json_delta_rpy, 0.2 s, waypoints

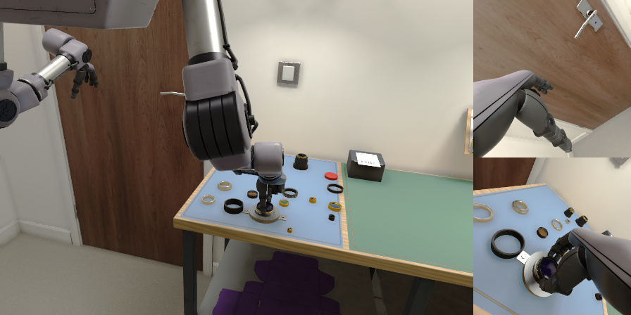R 234 -369 38, 0 -4 -100, 100 6 0, 45, tips 15 15 124, 23 75 126, 5 75 126, -12 43 56, -28 40 51. L 419 353 271, 17 30 -94, -98 -2 -18, 96, tips 15 12 123, 26 -105 124, 5 -106 125, -16 -106 122, -40 -102 103. Base. Camera -592 -474 544, 89 21 -40, 25 -97 5

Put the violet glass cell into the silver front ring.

{"right": {"position": {"x": 0.0, "y": 0.0, "z": 1.5}, "rotation": {"roll": 0.0, "pitch": 0.0, "yaw": -0.2}, "grip": 0.48, "thumb": {"thumb_x": 0.0, "thumb_y": -0.6, "thumb_z": 0.0}, "index": {"index_x": 0.0, "index_y": 0.9, "index_z": 0.0}, "middle": {"middle_x": 0.0, "middle_y": 0.9, "middle_z": 0.0}, "ring": {"ring_x": 0.1, "ring_y": 0.1, "ring_z": 0.0}, "little": {"little_x": 0.2, "little_y": 0.1, "little_z": 0.0}}, "left": {"position": {"x": 0.0, "y": -0.1, "z": 0.0}}, "base": {"forward": 0.0, "left": 0.1, "turn_left": 0.0}}
